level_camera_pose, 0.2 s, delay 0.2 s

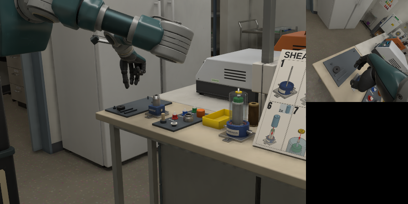R -95 339 1454, 0 100 1, 39 0 92, 40, tips 15 19 124, 24 74 126, 7 74 125, -9 41 66, -21 39 60. Base. Camera 462, -1 27 96, 100 4 0
R476585613500600501539500592040t500500500i500500500m500500500r500500500l500500500 B500500500

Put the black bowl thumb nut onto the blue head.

R465594622500600500536500593040
